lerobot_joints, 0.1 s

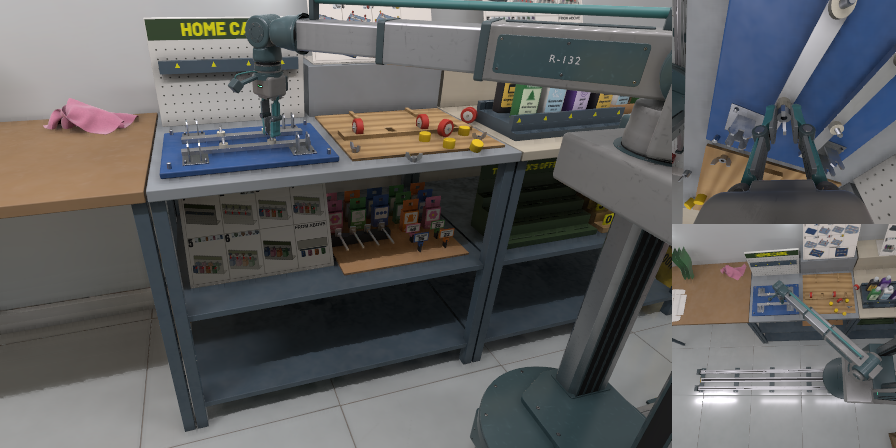R joints 45 90 174 175 0 -90 -76, 620 -574 866, 0 0 -100, 52 -86 0, 17. Torso joints 605. Base. Camera 744 518 1202, -23 -84 -49, -97 25 1
{"j1.pos": 45.2, "j2.pos": 89.9, "j3.pos": 174.2, "j4.pos": 174.9, "j5.pos": 0.0, "j6.pos": -89.7, "j7.pos": -76.2, "grip.pos": 18, "t1.pos": 605.2, "forward.pos": 0.0, "left.pos": 0.0, "turn_left.pos": 0.0}

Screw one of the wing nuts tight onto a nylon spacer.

{"j1.pos": 45.2, "j2.pos": 90.2, "j3.pos": 174.0, "j4.pos": 174.7, "j5.pos": -0.2, "j6.pos": -90.2, "j7.pos": -76.2, "grip.pos": 0, "t1.pos": 604.8, "forward.pos": 0.0, "left.pos": 0.0, "turn_left.pos": 0.0}
